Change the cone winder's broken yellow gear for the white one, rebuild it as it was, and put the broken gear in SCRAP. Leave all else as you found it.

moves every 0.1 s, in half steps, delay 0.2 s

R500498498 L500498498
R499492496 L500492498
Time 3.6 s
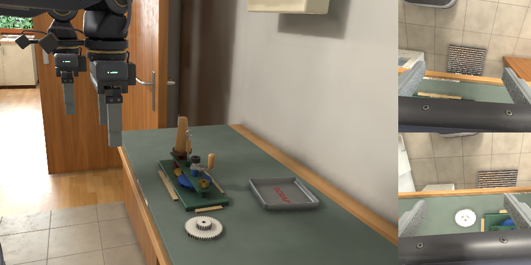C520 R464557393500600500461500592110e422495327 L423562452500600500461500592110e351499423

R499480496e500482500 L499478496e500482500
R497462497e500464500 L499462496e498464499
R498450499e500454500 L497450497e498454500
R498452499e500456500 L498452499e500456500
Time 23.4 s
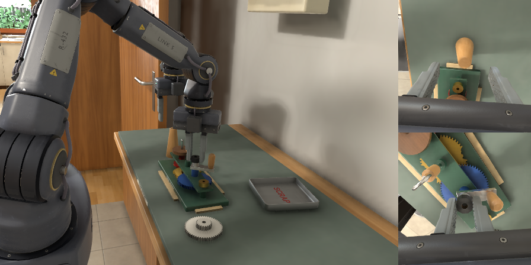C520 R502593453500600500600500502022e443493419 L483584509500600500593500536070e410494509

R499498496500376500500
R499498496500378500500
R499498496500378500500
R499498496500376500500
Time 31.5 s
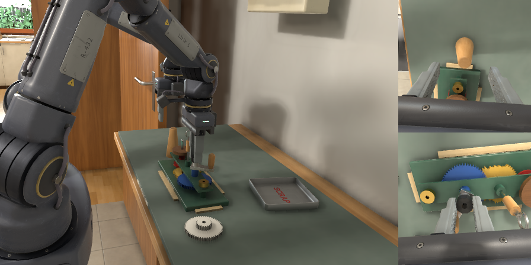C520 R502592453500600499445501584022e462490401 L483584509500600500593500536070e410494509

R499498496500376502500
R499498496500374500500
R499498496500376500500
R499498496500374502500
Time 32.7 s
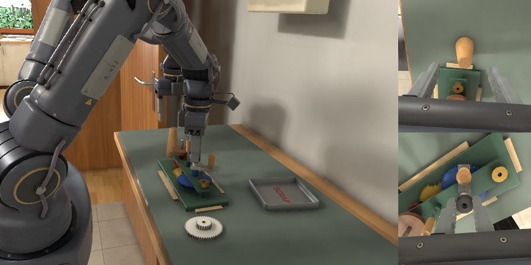C520 R502592453500600500512500401022e480495387 L483584509500600500593500536070e410494509

R499492496500384500500
R499492496500428500500
R499496496500472500500
R498500499
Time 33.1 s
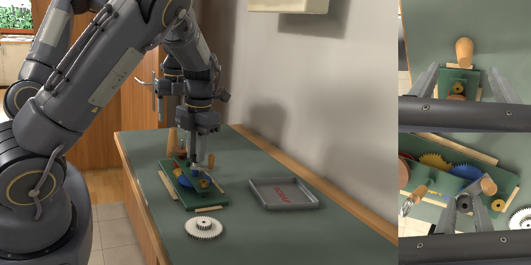C520 R502591452500600501582500443022e485498383 L483584509500600500593500536070e410494509

hold
R498500499500500500504 L500500494
R498492499 L505500478
R500482498500506500500 L510504458500502500500
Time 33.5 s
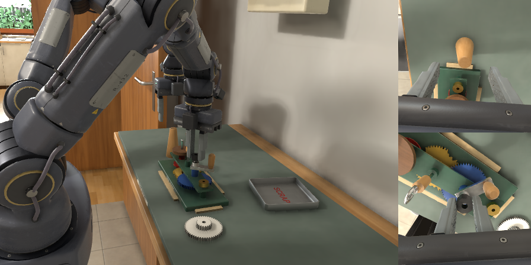C520 R502591452500600500585500447022e485498383 L483584508500600500593500536070e411494509

R513470493500538500500 L518508433
R528464487500574500500 L525514413
R540472479500596500500 L529522404
R547484475500598500500 L527528411
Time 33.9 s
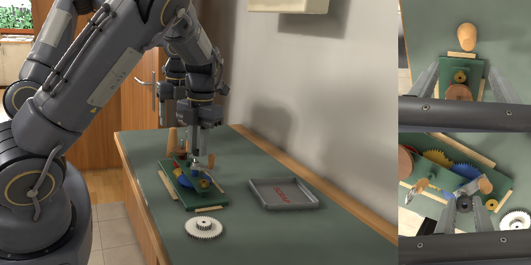C520 R505586451500600500568500427022e483496382 L487586496500600500594500535070e416495507

R554496476500598500500e492496508 L521534429
R558506475500600500500 L515538447500500500500
R558518475500600498500 L505536472
R556528475500600498500 L499528490
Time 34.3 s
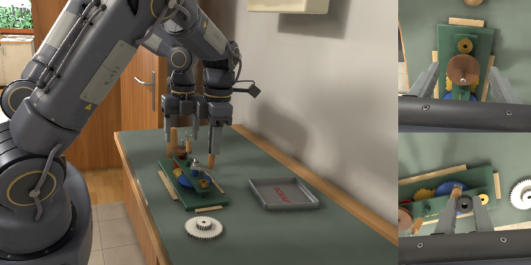C520 R516585446500600500503500400022e481495383 L491593481500600500594500535070e426497503

R553542474500600500500 L498518499
R552556476500598500500 L498512500
R543570481500586500500
R531576486500574500500
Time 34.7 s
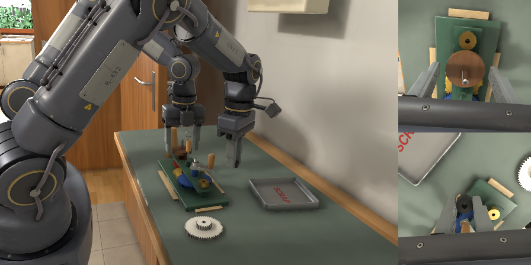C520 R529596441500600500430500429022e484498387 L492598479500600500594500535070e429499503

R518572489500554500500
R507562494500536498500
R500542498500518498500
R498526499
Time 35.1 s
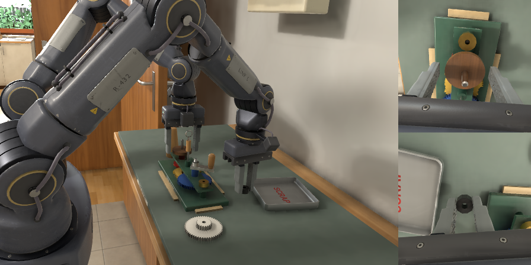C520 R533609439500600500410500456022e489504393 L492598479500600500594500535070e429499503

R500514498
R500508498
hold
R498500500
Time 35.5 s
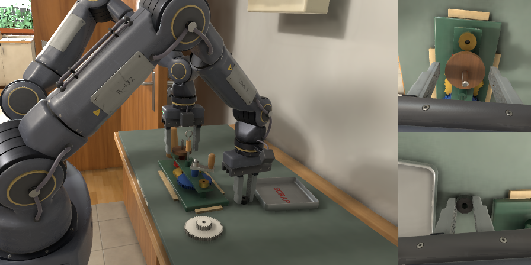C520 R533613439500600500409500459022e490506394 L492598479500600500594500535070e429499503

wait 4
R496500501
hold
hold
hold
R498500500500500500514 L498500499500500500494
hold
hold
L500498500
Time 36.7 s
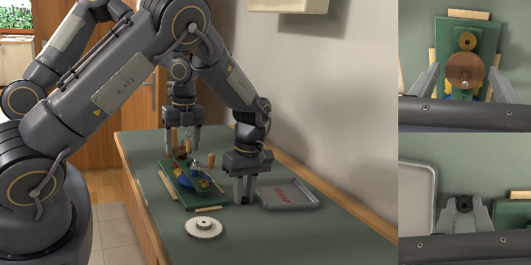C520 R533613439500600500409500459022e490506394 L491598479500600500594500535070e429499503

L500498500500500500494
L498498499500500500494
L498498499500500500494
L498498499500500500494
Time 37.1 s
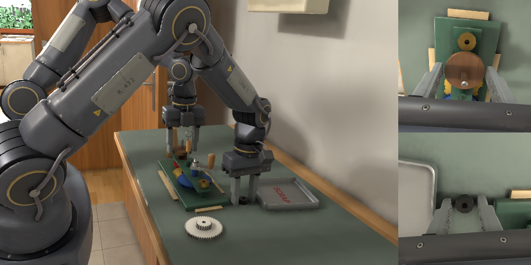C520 R532614439500600500409500458036e490506394 L492598479500600500594500535058e429499503

R498498499
L498500499500500500494
R498482499 L498492499
R498450499 L498478499
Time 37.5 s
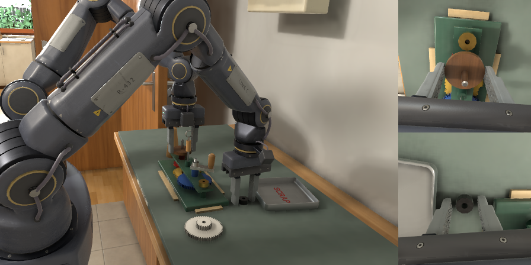C520 R532614439500600500409500458036e490506394 L492598479500600500594500535055e429499503

R494422501500516500497 L498458499
R485406506500544500500 L498438499
R473412509500568500500 L510440506500512500500
R460424514500582500500 L529462515500534500500e510514516
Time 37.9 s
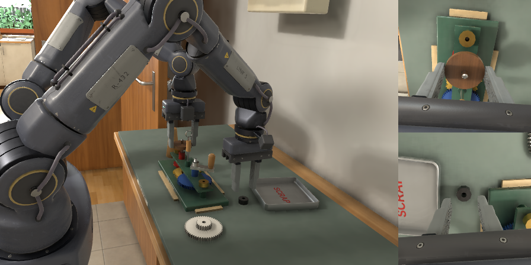C520 R531600440500600500404500471034e485500392 L492591479500600500594500535055e426496502

R453448518500586502500 L553498530500552500500
R452462521500588502500 L570524540500560500500
R450474521500588500500 L577538542500560498500
R447480520498588500500e453482525 L576544540501558498500
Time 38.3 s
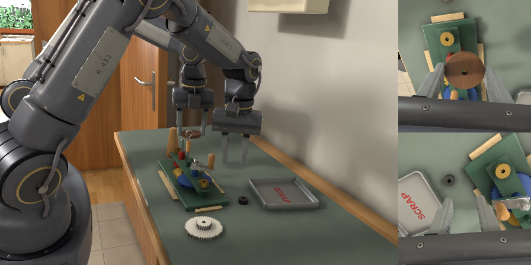C520 R523588444500600500405500532033e474493393 L502588485499600500600501503055e432502506

R445488520500588500500 L574550539501556498500
R446494522500588500500 L574554539501554498500
R450502521500588500500 L565552535500550498500
R451510519500588500500 L555550529500546498500
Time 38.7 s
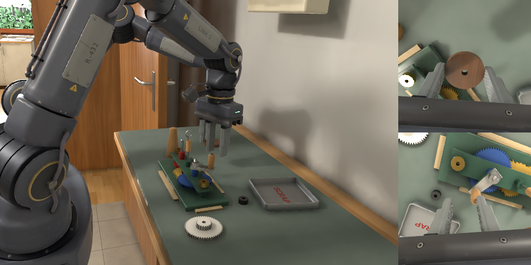C520 R512585448500600500443500582033e465489397 L518599493499600500593501462055e445516509

R454522516500588500500 L543546524501542498500
R464534513500584500500 L531542515501536498500
R475538508500564502500 L518536508502526500500
R488534503500532500500 L509528502500512500500
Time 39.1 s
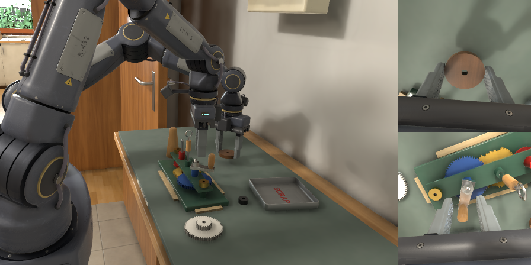C520 R503589452500600500503500600033e457489403 L528609499500600500577500436055e453528510

R496524499500510500500 L502516500
R500516498 L498510499
R500510498 L498506499
hold
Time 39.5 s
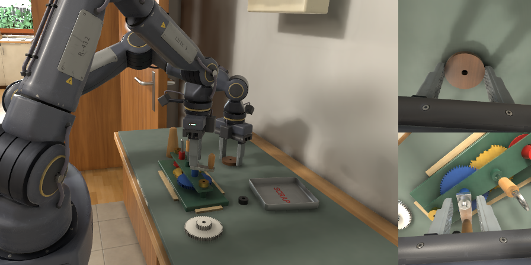C520 R502595453500600500518501598033e457490407 L529613499500600500573500432055e455531510

hold
hold
L500500498500500500515
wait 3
L498498499
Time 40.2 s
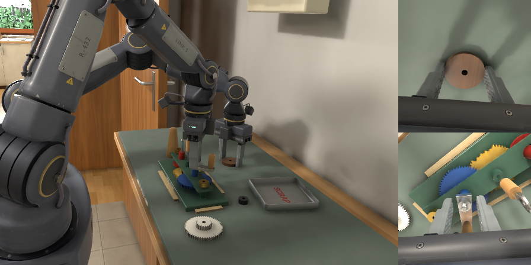C520 R502596453500600500517500598033e458491407 L529614499500600500574500432061e455532510

hold
L498488500
L498476500
L490460509500496500494
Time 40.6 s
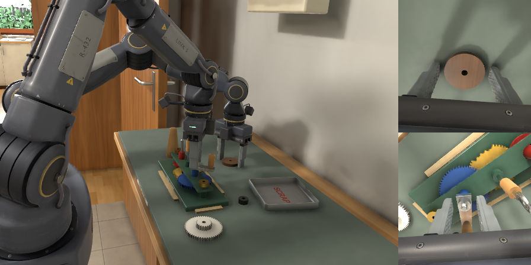C520 R502596453500600500517500598033e458491407 L529614499500600500573500432070e455531510

L473452525500486500500
L454450545500480500500
L441452560500478500494
L435454568500480500494
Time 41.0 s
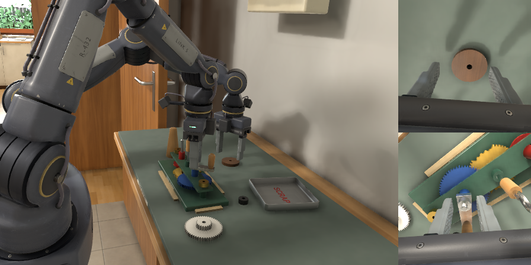C520 R502596453500600500517500598033e458491407 L526606503500600500578500437064e449525513

L433458571500480500494
L431460571500480500494
L430462572500480500494
L430464572500482500494
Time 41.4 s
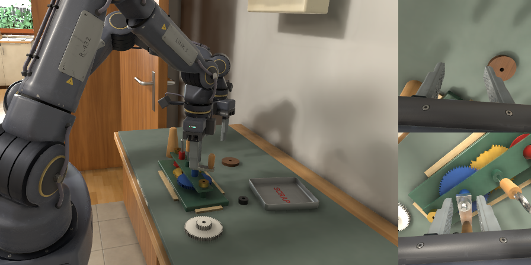C520 R502596453500600500517500598033e458491407 L512597517500600500586500449052e435516519

L431466571500482502494
L430468574500482502494e442482517
L432470573500480500494e444486516
L431472571500480500494
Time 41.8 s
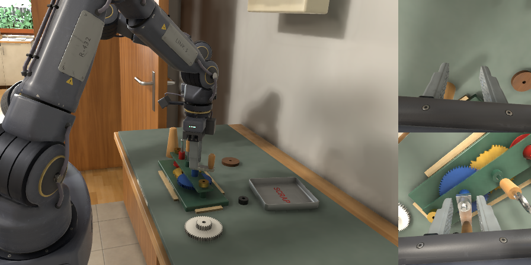C520 R502596453500600500517500598033e458491407 L498590533500600500592500462040e421510523

L431474571500480502500
L434478566500480502500
L441484560500480500500
L454494545502484500500
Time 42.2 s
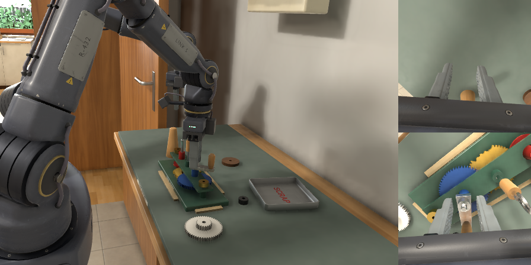C520 R502596453500600500517500598033e458491407 L484584549500600500597500475034e411507525

L469502531502486500500
L482506517500490500500
hold
hold
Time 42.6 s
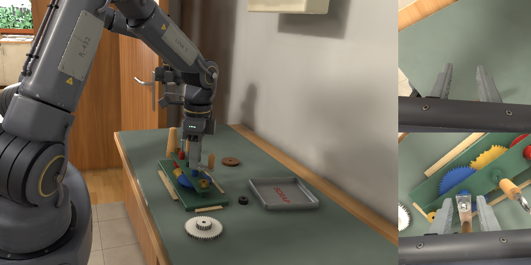C520 R502596453500600500517501598033e458491407 L476584558500600500599500487034e407506525

hold
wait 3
L501498496
hold
hold
